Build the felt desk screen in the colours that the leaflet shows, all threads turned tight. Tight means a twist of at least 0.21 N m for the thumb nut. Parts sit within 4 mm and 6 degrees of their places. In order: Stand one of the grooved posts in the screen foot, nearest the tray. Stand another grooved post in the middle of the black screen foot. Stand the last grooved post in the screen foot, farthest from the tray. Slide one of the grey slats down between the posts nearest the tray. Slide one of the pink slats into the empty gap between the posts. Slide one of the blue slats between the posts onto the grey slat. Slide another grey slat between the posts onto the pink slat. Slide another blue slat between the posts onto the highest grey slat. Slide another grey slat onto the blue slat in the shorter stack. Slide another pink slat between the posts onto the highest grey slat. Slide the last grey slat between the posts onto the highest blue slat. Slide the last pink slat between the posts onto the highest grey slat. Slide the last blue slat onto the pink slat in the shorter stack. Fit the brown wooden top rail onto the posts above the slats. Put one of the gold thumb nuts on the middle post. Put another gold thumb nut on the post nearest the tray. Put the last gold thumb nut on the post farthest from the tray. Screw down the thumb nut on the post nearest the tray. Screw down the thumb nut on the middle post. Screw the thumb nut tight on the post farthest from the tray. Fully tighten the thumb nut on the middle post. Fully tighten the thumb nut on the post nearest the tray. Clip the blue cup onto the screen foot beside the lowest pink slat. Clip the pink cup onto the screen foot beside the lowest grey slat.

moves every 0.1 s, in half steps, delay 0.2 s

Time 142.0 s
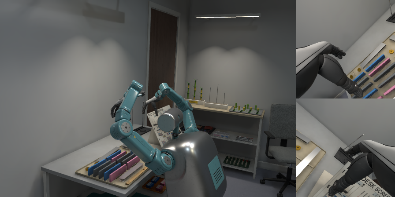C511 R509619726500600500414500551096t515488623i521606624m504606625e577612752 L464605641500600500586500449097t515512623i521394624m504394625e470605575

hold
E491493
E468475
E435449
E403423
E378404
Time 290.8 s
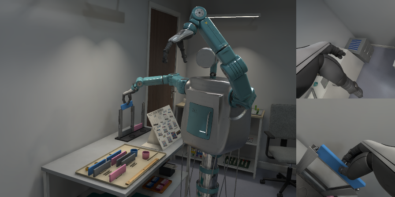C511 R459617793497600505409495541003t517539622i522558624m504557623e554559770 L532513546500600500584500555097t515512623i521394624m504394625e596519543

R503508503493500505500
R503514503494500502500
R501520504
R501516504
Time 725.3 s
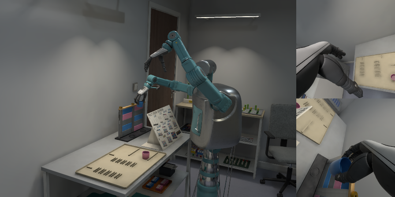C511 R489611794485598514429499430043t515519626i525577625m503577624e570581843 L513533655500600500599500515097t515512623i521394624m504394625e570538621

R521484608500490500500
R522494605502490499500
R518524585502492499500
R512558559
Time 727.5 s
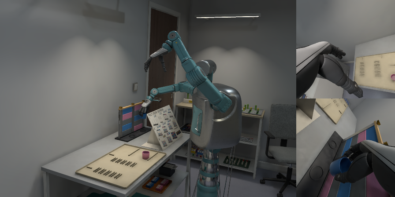C511 R496653825484598513436500423043t515519626i525577625m503577624e584585848 L513533655500600500599500515097t515512623i521394624m504394625e570538621

R500580500
R500568500
R500548500
R502528499
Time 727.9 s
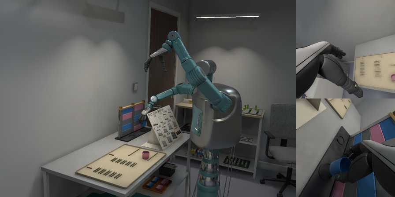C511 R496670825484598513436500423043t515519626i525577625m503577624e579590847 L513533655500600500599500515097t515512623i521394624m504394625e570538621

hold
R500502500
hold
hold
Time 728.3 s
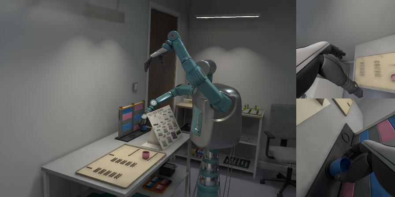C511 R496673825484598513436500423043t515519626i525577625m503577624e578591846 L513533655500600500599500515097t515512623i521394624m504394625e570538621

hold
hold
R499500498
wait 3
R500504500499500498500
R501508502500500496500
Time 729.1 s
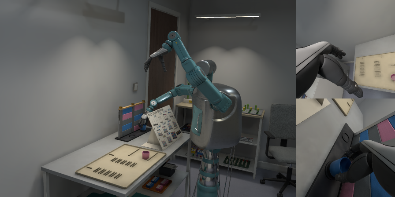C511 R496674825484598513436500423043t515519626i525577625m503577624e578591846 L513533655500600500599500515097t515512623i521394624m504394625e570538621

R501512502
R501512502
R501510502
R500508500
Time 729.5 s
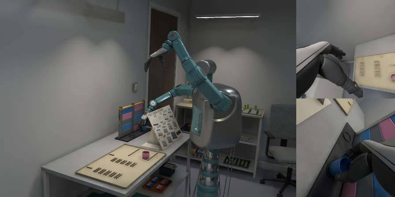C511 R496676826486598513436501423043t515519626i525577625m503577624e577592846 L513533655500600500599500515097t515512623i521394624m504394625e570538621

R500506500499500498500
hold
hold
hold
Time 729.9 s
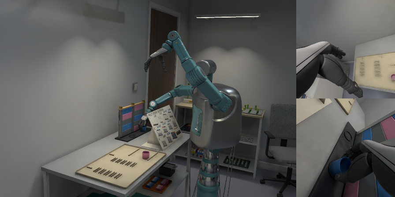C511 R496677826487598513436501423043t515519626i525577625m503577624e576593845 L513533655500600500599500515097t515512623i521394624m504394625e570538621

Rt500506499i500497499m500497499
Rt501500500i500499500m500499500
Rt500499500i500501500m500501500
Rt500499500i500502500m500502500
Rt500498500i500503500m500503500
Rt500498500i500503500m500503500
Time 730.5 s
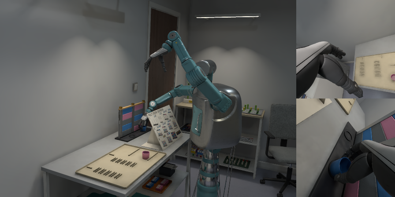C511 R496677826487598513436501423046t515517626i525578625m503578624e576593845 L513533655500600500599500515097t515512623i521394624m504394625e570538621

Rt500490499i499508501m500509501
Rt500487499i498512501m500513501
Rt500490499i497509500m501510501
Ri497503499m501504500
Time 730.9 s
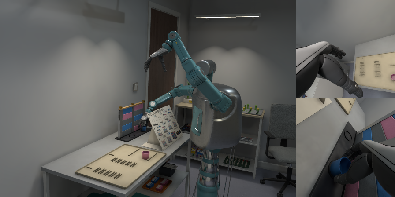C511 R496677826487598513436501423067t515507625i524588626m503589625e576593845 L513533655500600500599500515097t515512623i521394624m504394625e570538621

R500492500t500499499i498499499m501499500
R500478500m500497500
R500454500t500501500
R499426498
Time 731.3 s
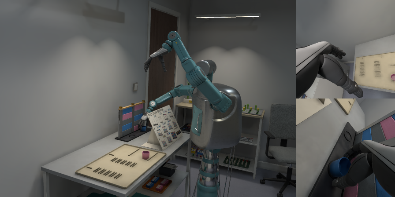C511 R496675826487598513436502423070t515505624i521589625m504590625e577592846 L513533655500600500599500515097t515512623i521394624m504394625e570538621

R500404500
R500392500
R500388500
R500386500
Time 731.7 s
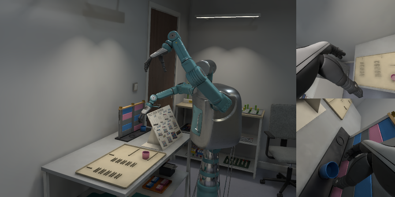C511 R496653825487598513436501423068t515505625i521589625m504589625e583586848 L513533655500600500599500515097t515512623i521394624m504394625e570538621

R500386500500500500500
R500386500
R500386500
R500386500
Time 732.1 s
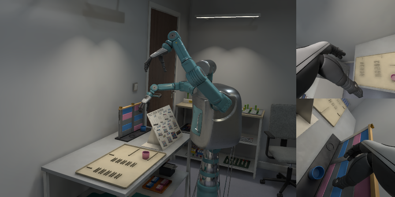C511 R496629826487598513436501423068t515506625i521589625m504589625e586582849 L513533655500600500599500515097t515512623i521394624m504394625e570538621

R496398488
R494418470500502500500
R488450441500504500500
R484482414500506500500
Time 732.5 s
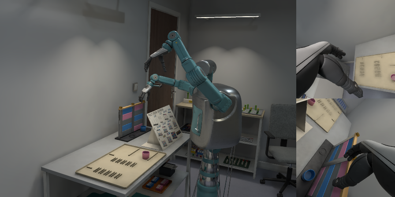C511 R496610823487598513436501424068t515506625i521589625m504589625e583581848 L513533655500600500599500515097t515512623i521394624m504394625e570538621

R479506396500508500500e457500486
R478516390500508500500e451500482
R479516387500506500500
R479518387500506500500
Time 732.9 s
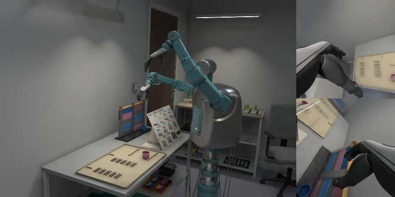C511 R491610799488598514431502427068t515506625i521589625m504589625e574581845 L513533655500600500599500515097t515512623i521394624m504394625e570537621

R479518387498508501500
R480518389498508501500
R480518389500508500500
R480518389500506500500e431502443
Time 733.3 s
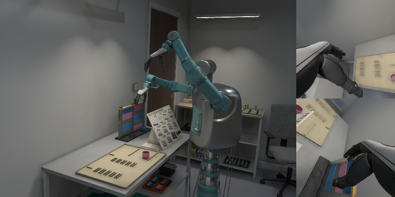C511 R487613776488598515427502431068t515506625i521589625m504589625e559583837 L513533655500600500599500515097t515512623i521394624m504394625e570538621

R480518389498506501500
R480516389498508501500
R480518389500508500500
R480518389500508500500
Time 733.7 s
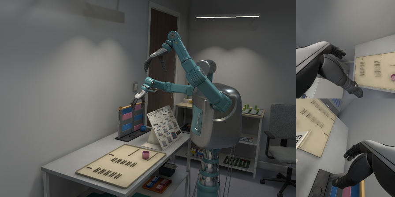C511 R483617755489598515424502435068t515506625i521589625m504589625e544585823 L513533655500600500599500515097t515512623i521394624m504394625e570538621

R483520390501506502500
R489524389499506503500e457504410
R499532391498508501500e464506411
R507538394498508501500e471512412
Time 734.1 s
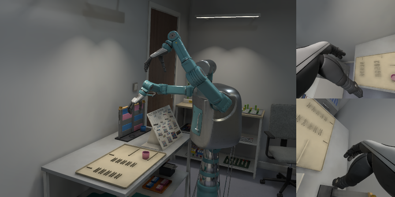C511 R479621731490598516421502439068t515506625i521589625m504589625e533586804 L513533655500600500599500515097t515512623i521394624m504394625e570538621

R516546398501508502500e479518414
R525554402501508502500
R536560410501506502500
R544564418499506503500
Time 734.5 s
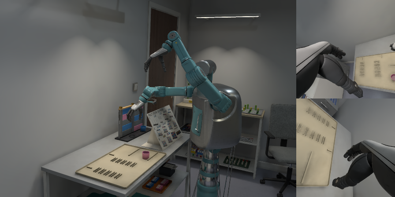C511 R482631709491598517417502444068t515506625i521589625m504589625e528589785 L513533655500600500599500515097t515512623i521394624m504394625e570538621

R549568424499506503500
R554570428501506502500
R556572429501506502500
R556572429501506502500e519534430
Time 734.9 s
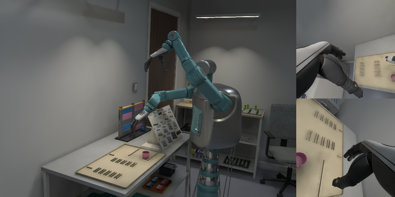C511 R493645692490598518415501448068t515506625i521589625m504589625e529598769 L513533655500600500599500515097t515512623i521394624m504394625e570538621

R548574440501506502500
R535580458
R521574476
R508554489498500501500
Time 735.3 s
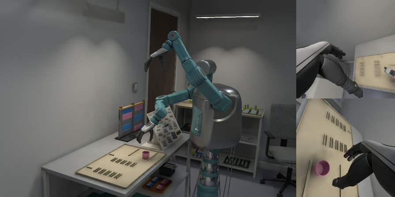C511 R503663679490598519412501452068t515506625i521589625m504589625e534606756 L513533655500600500599500515097t515512623i521394624m504394625e570538621

R503532496
hold
R501502502500500500500
hold
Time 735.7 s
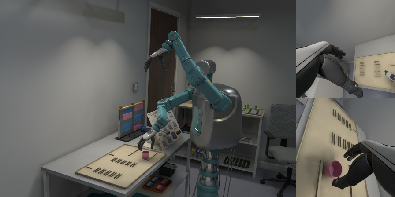C511 R504669678490598518412500452068t515506625i521589625m504589625e536610754 L513533655500600500599500515097t515512623i521394624m504394625e570538621

hold
hold
Re496490497
Re490470494
Re486450489
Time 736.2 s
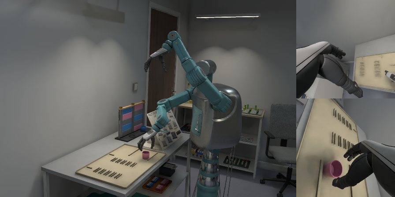C511 R504669678490598518412500452068t515506625i521589625m504589625e535610754 L513533655500600500599500515097t515512623i521394624m504394625e570538621

R499500498e486440485
Re490438480
R500500500e494438479
Re498438479
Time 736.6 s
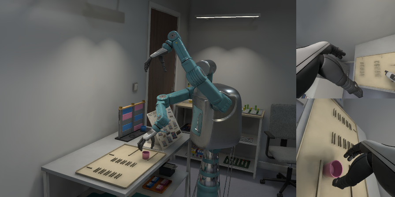C511 R504669678489598518413500452068t515506625i521589625m504589625e533598751 L513533655500600500599500515097t515512623i521394624m504394625e570538621

Re503444474
hold
hold
hold
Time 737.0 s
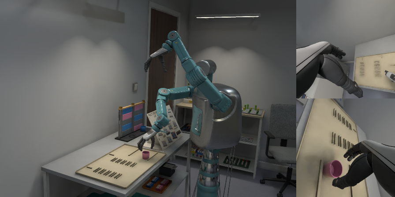C511 R504669678489598518412499452068t515506625i521589625m504589625e533588747 L513533655500600500599500515097t515512623i521394624m504394625e570538621

hold
hold
R497512499500496500500i500498500
R497524499500494500500t500504500i500496500m500498500
R497532499500494500500t500500499i500499500m500499500e502536504
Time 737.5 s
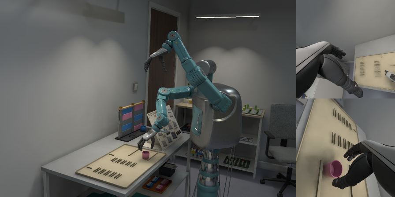C511 R504670678489598518413500451068t515506625i521588625m504589625e533588747 L513533655500600500599500515097t515512623i521394624m504394625e570538621

R497534499e504546507
R498534501t500498500i500502500e505544506
R498528501e506532504
R500516500
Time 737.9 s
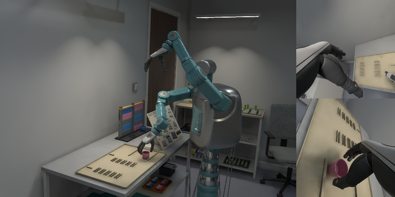C511 R503677678489598518414500448066t515506624i521587625m504588625e534596748 L513533655500600500599500515097t515512623i521394624m504394625e570538621

hold
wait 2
Rt502512500i500493500m500494500
Rt501511500i502497501m499497501
Rt501511500i502492500m499493499
